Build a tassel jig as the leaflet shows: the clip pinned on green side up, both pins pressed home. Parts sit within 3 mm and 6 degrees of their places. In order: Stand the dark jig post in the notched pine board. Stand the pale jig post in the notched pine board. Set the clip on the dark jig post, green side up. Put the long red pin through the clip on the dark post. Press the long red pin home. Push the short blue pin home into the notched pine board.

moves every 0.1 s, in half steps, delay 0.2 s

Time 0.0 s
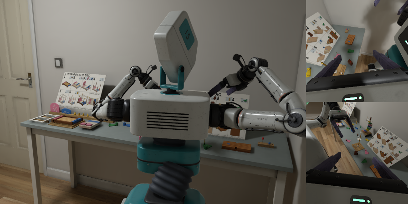C513 R579562567459560568584497554128e625562461 L529583611577563490496490401128e428598609

hold
R500496500 L500496500
R500484500e500484500 L500484500e500484500
R500468500e500468500 L500468500e500468500
R500456500e502456501 L500454500e502456501
R500448500e501450503 L500448500e503450504
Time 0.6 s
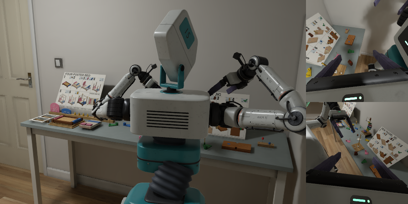C513 R579559568458560568584498554128e625561461 L529581611577563490496489401128e429596609

R500452500e500454500 L500454500e501454503
R500462500e500462500 L500462500e500462500
R500462500e500462500 L500462500e500462500
R500462500e500462500 L500462500e500462500
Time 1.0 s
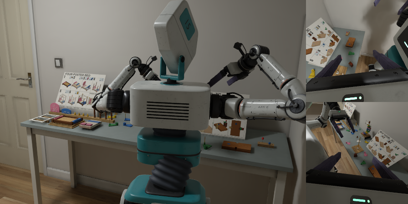C513 R579549567459560568584497554128e625550461 L529570611577563490496490401128e429586609

R500462500e500462500 L500462500e500462500
R500462500e500462500 L500464500e498462499
R500470500e499468497 L500470500e497468496
R500484500e499480497 L500484500e496480494
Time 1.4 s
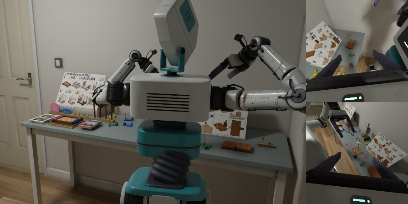C513 R579540567459560568584497554128e625542461 L529562611577563490496490401128e429578609

R500496500 L500496500
hold
hold
hold
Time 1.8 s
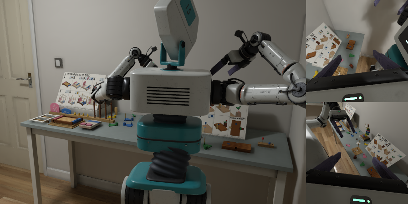C513 R579538567458560568584497554128e625537461 L529559611577563490496490401128e428573608

hold
Le486484498
Le458458491
Le449446487
Le450446483
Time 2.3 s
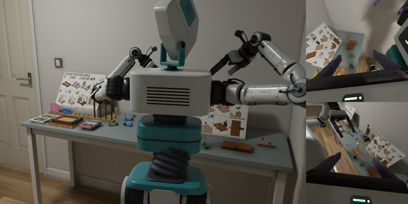C513 R579537567459560568584497554128e625537461 L529559611577563490496490401128e427572608

Le458444482
Le467444482
Le471446482
Le473450483
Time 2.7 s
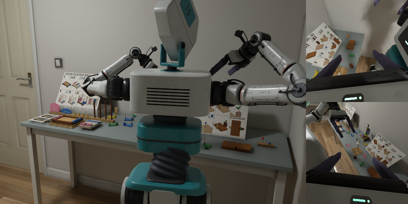C513 R579537567458560568584498554128e625537461 L529559611577563490496490401128e417560605

Le476452480
Le479448479
Le487460485
hold
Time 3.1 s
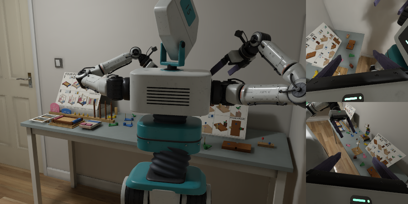C513 R579537567459560568584497554128e625537461 L529559611577563490496490401128e411548601

hold
hold
hold
L507526503500492504500
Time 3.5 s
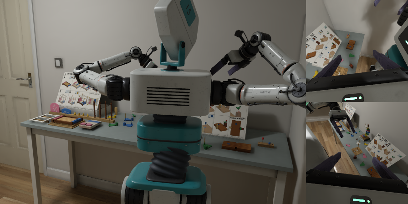C513 R579537567458560568584497554128e625537461 L529559611577563490496489401128e409543599

L514558509502482510460
L520584514502474514460e510490507
L523602517500468518460
L523610517500466520500
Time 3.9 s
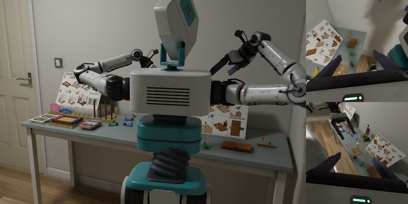C513 R579537567459560568584497554128e625537461 L530565612575566496503490401128e410544599

L523612517500464520500
L521614517500462520460
L521614517499464521464
L522612515497466521500
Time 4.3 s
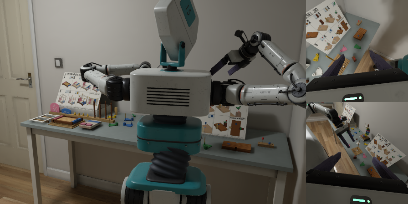C513 R579537567459560568584497553128e625537461 L535589616564576513529492405090e417543605

L520608514496466518500
L516600512497470516500e580536531
L515588511498474514500e572532521
L512572508497480512500
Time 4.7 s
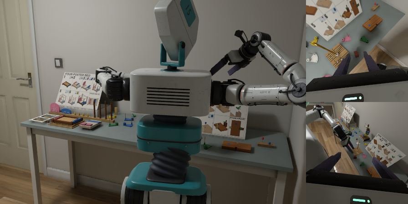C513 R579537568459560568584497553128e625537461 L541616619545586526556496417054e439551616

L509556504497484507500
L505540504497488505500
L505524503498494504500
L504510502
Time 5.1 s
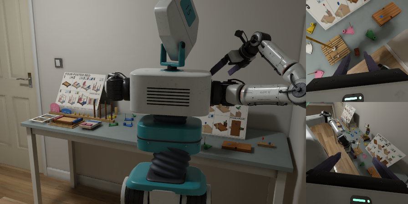C513 R579537567459560568584497553128e625537461 L543630621534589530567499425054e448556618

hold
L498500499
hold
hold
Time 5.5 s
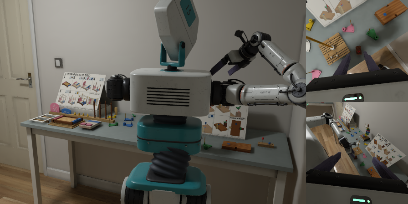C513 R579537567459560568584497554128e625537461 L543633621532590530569500427054e450558618

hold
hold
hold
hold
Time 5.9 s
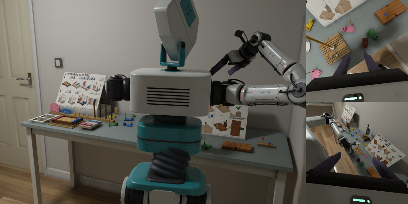C513 R579537567458560568584497554128e625537461 L543633621532590530569500427054e450558618

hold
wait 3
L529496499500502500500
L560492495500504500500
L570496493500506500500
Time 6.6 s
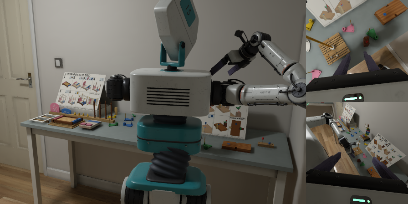C513 R579537567458560568584497554128e625537461 L543633621532590530569500427054e450558618

L563502494500506500500e562500501
L546504495
L529504499501502498500
L514502498
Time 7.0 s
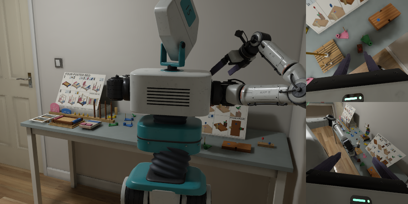C513 R579537567459560568584497553128e625537461 L557633620533590529566500425054e463559619

L504500500
hold
hold
hold
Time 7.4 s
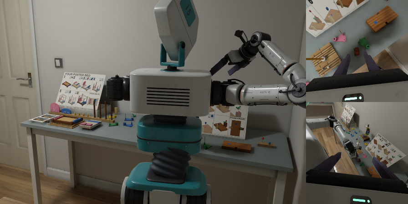C513 R579537567459560568584497553128e625537461 L561633620534590529565500424054e467559619

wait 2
L508522506
L514542513
L516548517500502500500
L515542514
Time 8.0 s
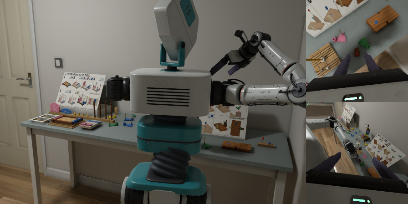C513 R579537567459560568584497554128e625537461 L562637621534590529565500424054e467560619

L513532510
L508522506
L504512502
hold
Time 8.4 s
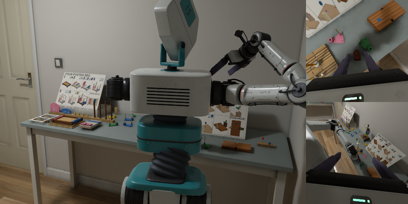C513 R579537567459560568584497554128e625537461 L565645623534590528565500424054e470566618

hold
L500498500500500500460
L499498502502500501460
L499500502502500501460
hold
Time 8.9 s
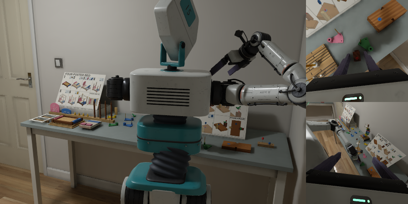C513 R579537567459560568584498554128e625537461 L565646624534590528565500424054e471567617

hold
L500500500498500499467
hold
hold
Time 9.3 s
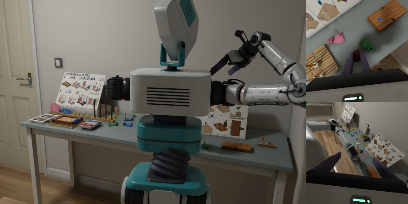C513 R579537567458560568584497554128e625537461 L565646624534590529565500424023e471567617

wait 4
L501486498
L501470498
L500452500e502466505
L500438500
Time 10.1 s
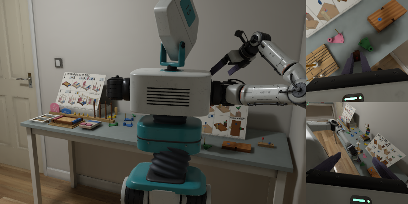C513 R579537567458560568584498554128e625537461 L565645623534590528564500424023e470566617

L500438500
L500448500
L499462502
L502476501
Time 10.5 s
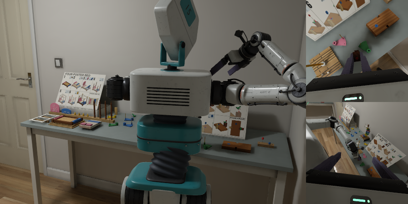C513 R579537567458560568584497554128e625537461 L565632623534590528565500424023e470559619

L502490501
L500498500
hold
hold
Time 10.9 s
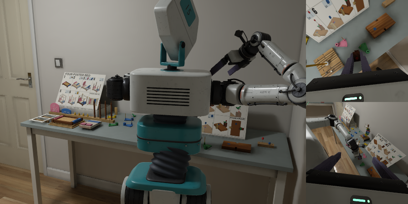C513 R579537567458560568584497554128e625537461 L565627623534590528564500424023e470556619

hold
B501500495
B502500487
B504500479
B506500470
L502500501 B508500461
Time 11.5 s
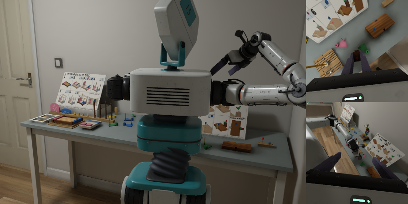C513 R580537567460560569585497552128e624537459 L567627623534590528563500422023e471556620

B510500454
L503500499 B511499447
B512499440
R501500498 B513499434
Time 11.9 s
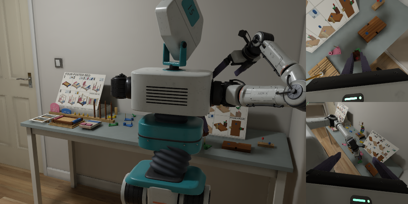C513 R585537563468560573591497542128e617537451 L579627620537590524554500416023e484556628

R501500498 B514499430
B515499426
B515499423
B515499421
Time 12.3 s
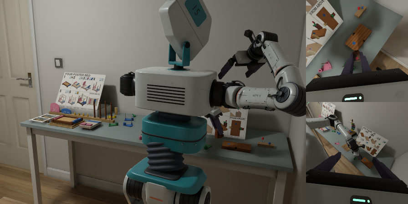C513 R594537554483560578597497523128e603538438 L600627612541590516536500407023e508556638

B516499420
B516499419
L500500500 B516499420
B515499423
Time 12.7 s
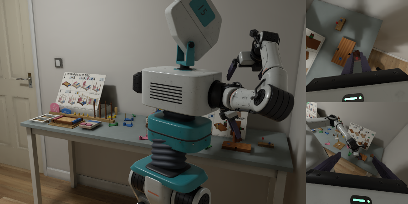C513 R602537542502560580600497499128e582538427 L621627596544590505513500401023e538556644

B515499426
B514499430
B513499434
B512499440
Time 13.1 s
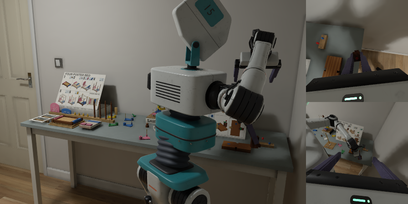C513 R607537526523560576596497473128e555538421 L640627574544590494486500401023e576556641

B511499446
B509500454
B508500461
B506500469
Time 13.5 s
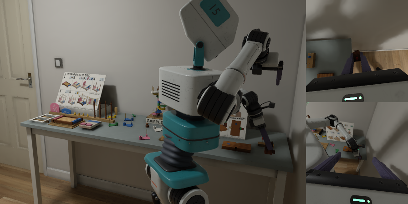C513 R608537516535560572591497458128e543538421 L648627558542590487470500404023e593556636

L499500502 B504500478
B502500487
R499500502 L499498502
hold
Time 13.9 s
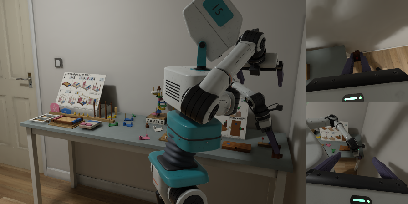C513 R608537510542560568586498449128e533538421 L652627548540590483461500408023e604556631

hold
hold
L498500504500502500500
L495502524500512500500
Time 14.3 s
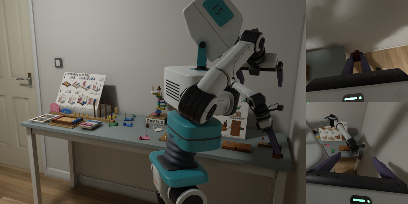C513 R608537510543560568585497448128e532537422 L652627547540590482460500408023e605556631

L488502549500526500500
L480502575500540500500
L476506593500550500500
L474508601499554502500
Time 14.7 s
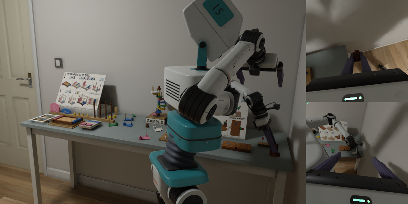C513 R608537510543560568586498448128e532537422 L650627555538590477448500415023e602555638

L473508603499554502500
L473508603500554500500
L473508603502556501500
L473510603502556501500
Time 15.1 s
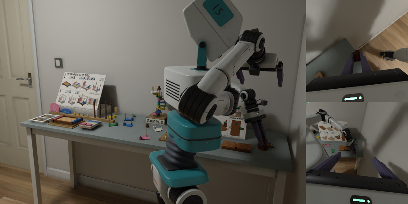C513 R608537510543560568586498448128e532537422 L644628577526589463419499442023e586555660

L473512603501556498500
L473514604501556498500
L473512604502556501500e476502513
L473512600502554501500e485498508
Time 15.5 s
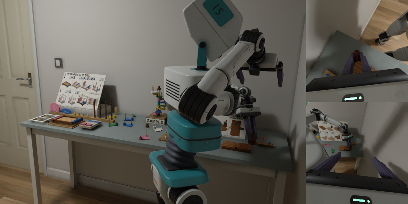C513 R608537510543560568586498448128e532537422 L638631600509589456402500479023e572557671

L476514593501550498500
L479514581501542498500
L483514567502534501500
L487518551502526501500
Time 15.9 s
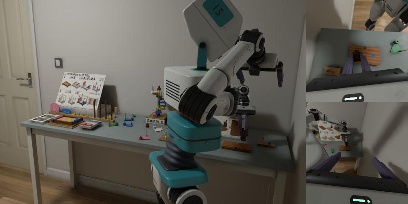C513 R608537510543560568585498448128e532538422 L633634621493589456402501517023e567558673

L492522536503520499500
L494522522503512499500
L497520512500506500500
hold
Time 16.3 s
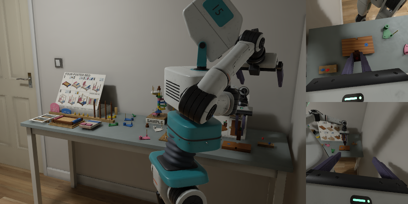C513 R608537510543560568585498448128e532538422 L630638632485590458406500535023e568560672

hold
hold
L500500500
hold
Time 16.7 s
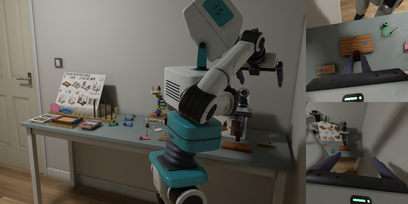C513 R608537510543560568585497448128e532538422 L630640633484590458407500536023e569561672

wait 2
L500502500
L501506503
L501508503
L500508500
L499506497
L499506497
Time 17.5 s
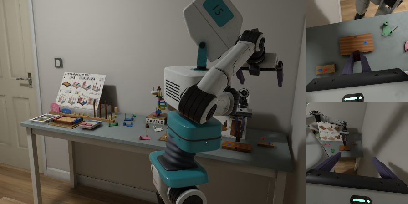C513 R608537510543560568585498448128e532538422 L630641633484590458407500536023e569562672

L499506497
L501506498
L500508500
L500510500
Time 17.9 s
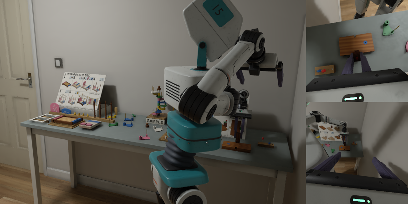C513 R608537510543560568585497448128e532538422 L630642632484590459407500536023e569562672

L500512500
L500510500
L500510500
L500508500
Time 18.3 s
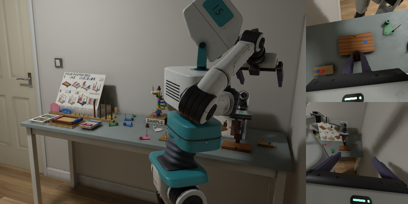C513 R608537510543560568585497448128e532538422 L630644632484590458407500536023e569563671

L500506500
hold
hold
hold
L500500500
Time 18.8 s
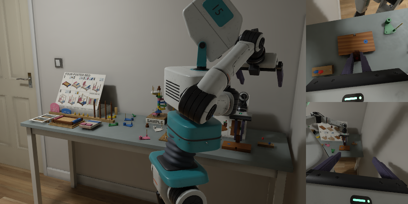C513 R608537510543560568585497448128e532537422 L630646632484590459407500536023e569564671

hold
hold
hold
L500500500500500500518
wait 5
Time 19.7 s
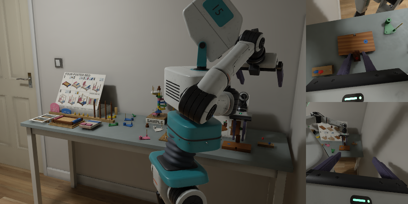C513 R608537510543560568585498448128e532537422 L630646632484590459407500536041e569564671

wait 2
L502476505
L504450511500498500500
L505426509500490500500
L505408504497480501500
L506396501495464502500
